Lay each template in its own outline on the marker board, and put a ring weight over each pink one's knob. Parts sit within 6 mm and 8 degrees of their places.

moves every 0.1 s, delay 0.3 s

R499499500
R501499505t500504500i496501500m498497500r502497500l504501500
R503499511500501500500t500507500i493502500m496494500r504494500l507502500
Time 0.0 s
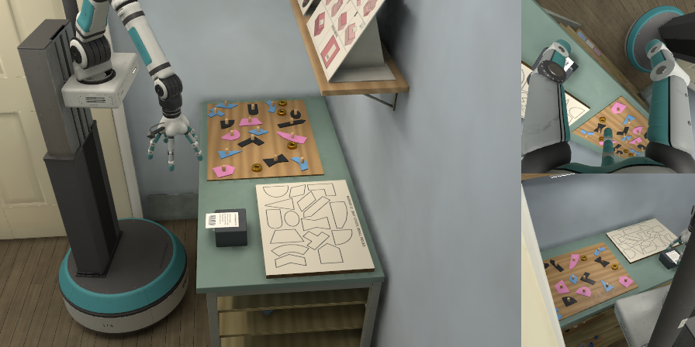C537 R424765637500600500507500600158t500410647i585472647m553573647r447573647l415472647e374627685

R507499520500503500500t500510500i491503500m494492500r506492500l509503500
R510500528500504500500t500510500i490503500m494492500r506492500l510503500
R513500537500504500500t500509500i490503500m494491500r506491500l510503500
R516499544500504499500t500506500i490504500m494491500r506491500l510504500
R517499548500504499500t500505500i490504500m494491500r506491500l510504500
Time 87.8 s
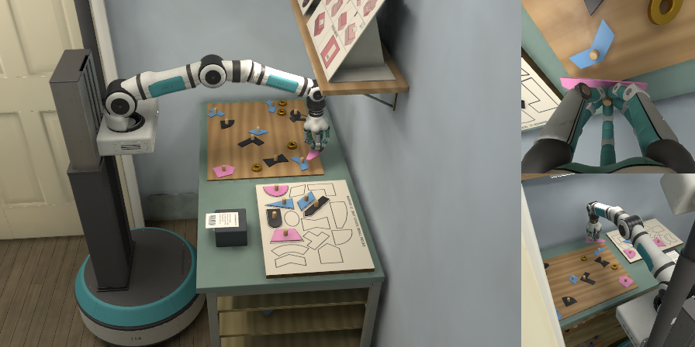C537 R554814716506600498592495539011t500487646i511496646m507511646r491511646l486496647e452725707

R503498490500487499500
R501499494500492499500
hold
R499498499
hold
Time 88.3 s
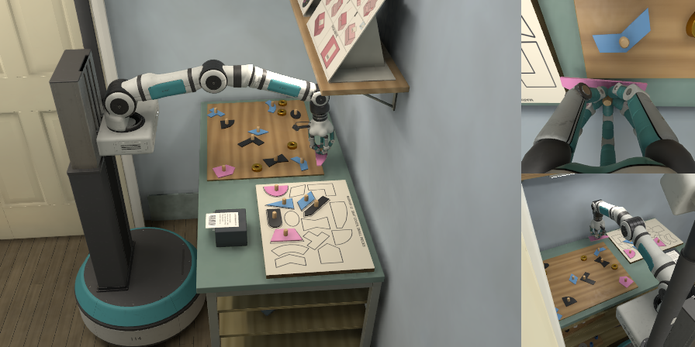C537 R557814709508600499576494565011t500487646i511496646m507511646r491511646l486496647e453728703

hold
B500498500
B501490500
B501478500
B502465500
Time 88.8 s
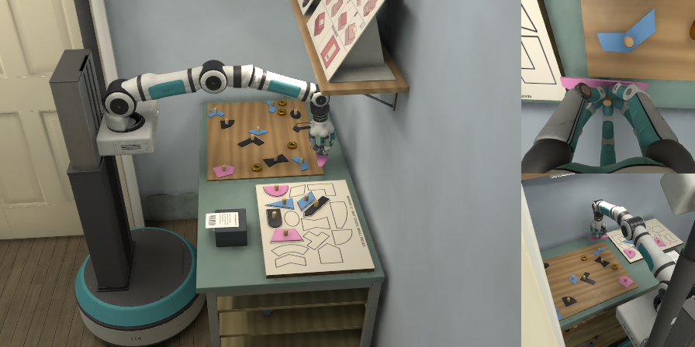C537 R558814708509600499574494567011t500487646i511496646m507511646r491511646l486496647e453728703

B503455500
B504447499
B504441499
B504437500
B504434500
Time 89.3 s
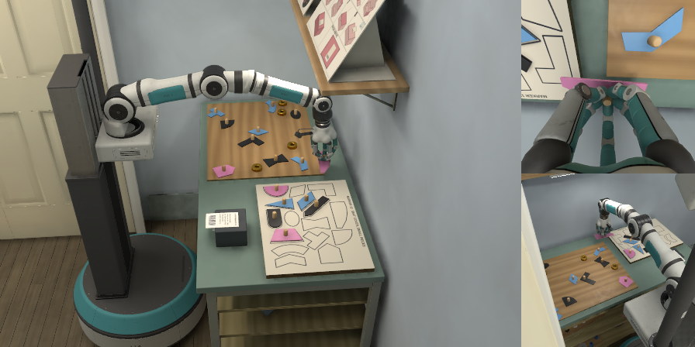C537 R560814694509600499574494567011t500487646i511496646m507511646r491511646l486496647e455728689

B504434499
B504437499
B504442500
B503448500
B503456500
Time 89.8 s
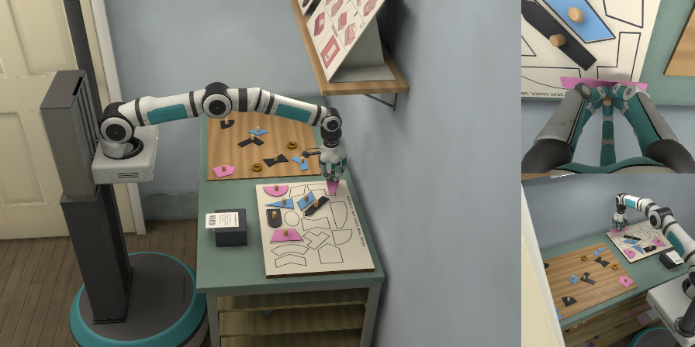C537 R564814660509600499574494567011t500487646i511496646m507511646r491511646l486496647e459727656

B502466499
B501477499
B501489500
hold
hold
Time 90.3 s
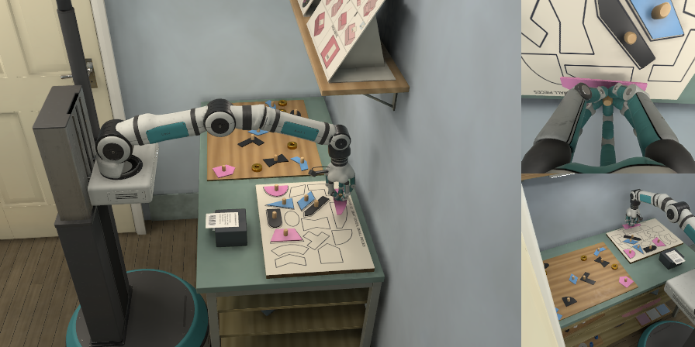C537 R568814633509600499574494567011t500487646i511496646m507511646r491511646l486496647e463727630

hold
hold
hold
hold
hold
